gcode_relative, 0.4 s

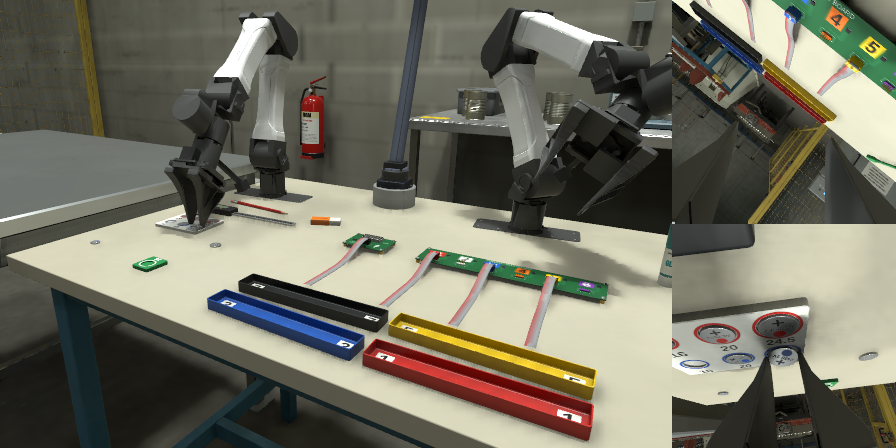R 357 -284 20, 59 3 -80, -6 100 -1, 24. L 291 350 135, 79 -38 -48, 12 86 -49, 75. Camera 1053 342 304, -86 -40 -31, -43 90 1

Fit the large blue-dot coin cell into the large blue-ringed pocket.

T1 G91 G1 X-2.0 Y-0.1 Z0.0 A0.0 B-0.1 C0.0 S23.1
